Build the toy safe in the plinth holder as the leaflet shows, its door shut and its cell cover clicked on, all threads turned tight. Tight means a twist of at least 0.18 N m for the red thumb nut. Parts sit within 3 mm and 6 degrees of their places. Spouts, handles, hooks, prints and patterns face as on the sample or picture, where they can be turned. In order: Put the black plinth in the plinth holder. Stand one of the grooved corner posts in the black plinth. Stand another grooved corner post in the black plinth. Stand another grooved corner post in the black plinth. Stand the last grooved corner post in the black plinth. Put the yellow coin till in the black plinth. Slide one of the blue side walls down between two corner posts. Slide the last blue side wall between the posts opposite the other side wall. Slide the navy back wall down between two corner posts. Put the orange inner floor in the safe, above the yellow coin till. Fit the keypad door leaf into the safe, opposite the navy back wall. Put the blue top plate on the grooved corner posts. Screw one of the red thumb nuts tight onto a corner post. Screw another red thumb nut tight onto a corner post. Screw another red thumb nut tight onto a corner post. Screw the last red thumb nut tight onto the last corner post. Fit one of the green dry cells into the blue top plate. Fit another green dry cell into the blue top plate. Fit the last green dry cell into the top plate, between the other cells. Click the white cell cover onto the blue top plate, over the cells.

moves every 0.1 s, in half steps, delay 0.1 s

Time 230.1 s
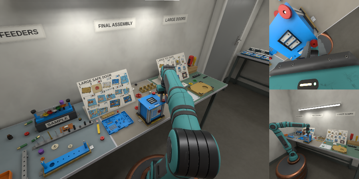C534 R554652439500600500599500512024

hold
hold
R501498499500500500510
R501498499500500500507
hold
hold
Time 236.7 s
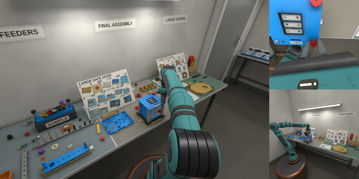C534 R554652439500600500580500560023

R501500499500616500500
R501500499500572500500
hold
hold
hold
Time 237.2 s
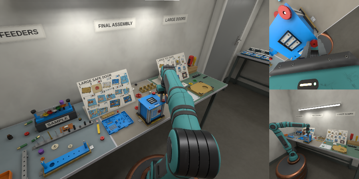C534 R554652439500600500599500512023

hold
R501500499500500500510
R501500499500500500508
hold
hold
R501498499500492500500
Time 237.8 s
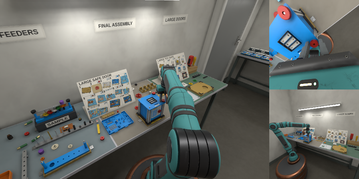C534 R554652439500600500599500512031

R501498499500456500500
R501498499500412500500
R500498497500380500500
R500498497500368500500
R501498499500364500500
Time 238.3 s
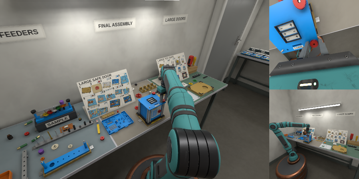C534 R554652439500600500581500558031

R501498499500364500500
R501498499500364500500
R501498499500364500500
R501498499500362500500
R501498499500362500500
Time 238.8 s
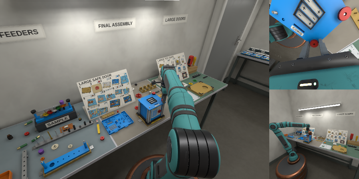C534 R554652439500600500494500600031

R501498499500364500500
R501498499500364500500
R501498499501364501500
R501498499501364501500
R500498497501364501500
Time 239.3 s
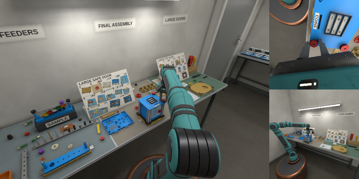C534 R554652439500600500408500538031

R500498497500364500500
R501498499500362500500
R501498499500362500500
R501498499500364500500
R501498499499364501500
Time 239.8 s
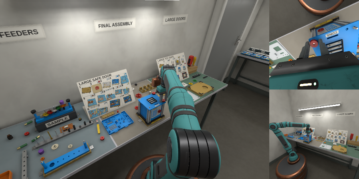C534 R554652439500600500419500442031

R501498499499364501500
R501500499499364501500
R501500499500364500500
R501498499500364500500
R501498499500364500500
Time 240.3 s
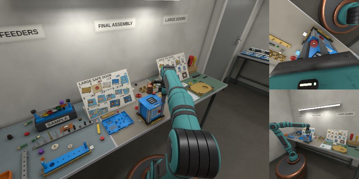C534 R554652439500600500506500400031

R501498499500370500500
R501498499500408500500
hold
R501498499499484501500
R501498499499496501469
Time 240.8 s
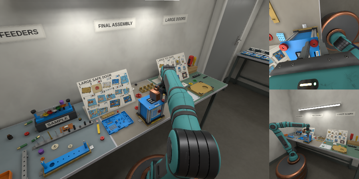C534 R554652439500600500562500422031

hold
hold
hold
R501500499500508500500
R501500499500546500500
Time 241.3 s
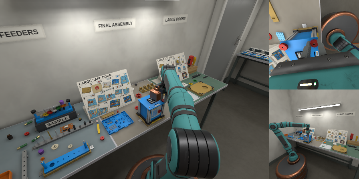C534 R554652439500600500562500421023

R501500499500590500500
R501500499500622500500
R501500499500634500500
R501500499500638500500
R501500499500638500500
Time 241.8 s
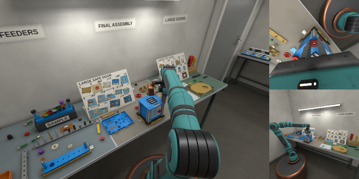C534 R554652439500600500495500400023

R501500499500638500500
R501500499500638500500
R501500499500640500500
R501500499500640500500
R501500499500640500500
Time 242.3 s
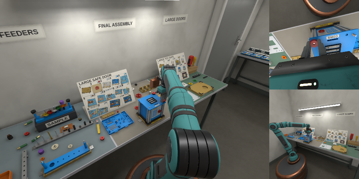C534 R554652439500600500412500452023

R501500499500638500500
R501500499500638500500
R500500497500638500500
R500500497500640500500
R500500497500640500500
